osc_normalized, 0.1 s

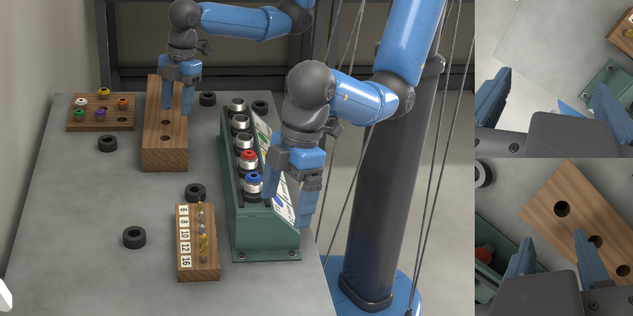R 433 -183 151, 15 9 -98, 49 -87 -1, 45. L 487 366 242, 17 6 -98, 0 -100 -6, 94. Base. Camera 1051 1127 947, -44 -72 -54, -87 50 4

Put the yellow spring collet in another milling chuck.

[0.022, -0.143, -0.020, -0.002, 0.011, -0.018, 0.03, 0.000, 0.000, 0.000, 0.000, 0.000, 0.000, -1.00, 0.000, 0.000, 0.000]
